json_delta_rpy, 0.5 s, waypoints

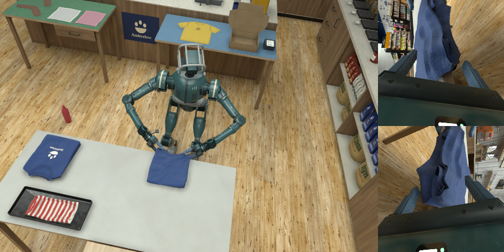R 560 -102 806, 47 80 -37, 19 32 93, 100. L 561 102 806, 47 -80 -37, -19 32 -93, 100. Base. Camera 1849 224 2618, -66 -7 -75, -18 98 7

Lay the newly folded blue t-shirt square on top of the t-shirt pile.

{"right": {"position": {"x": 14.1, "y": -0.5, "z": 0.8}, "rotation": {"roll": 0.0, "pitch": 0.0, "yaw": -3.5}, "grip": 0.86}, "left": {"position": {"x": 14.4, "y": 0.7, "z": 0.8}, "rotation": {"roll": 0.0, "pitch": 0.0, "yaw": 3.3}, "grip": 0.88}, "base": {"forward": 0.2, "left": 0.0, "turn_left": 0.0}}
